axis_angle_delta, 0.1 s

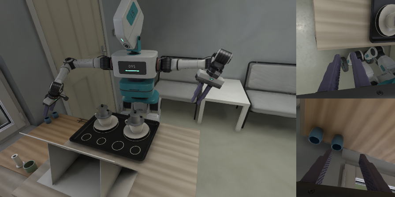R 359 -627 793, 5 -55 -84, 100 9 0, 64. L 401 427 1004, 0 -34 -94, 0 -94 34, 24. Base. Camera 1139 301 1438, -85 -16 -50, -17 98 -3

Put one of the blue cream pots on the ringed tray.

right position: -0.8 -2.7 -2.3; rotation: -0.10 0.00 -0.99 15.4
left position: 0.0 0.0 0.0
base: 0.0 0.0 0.0
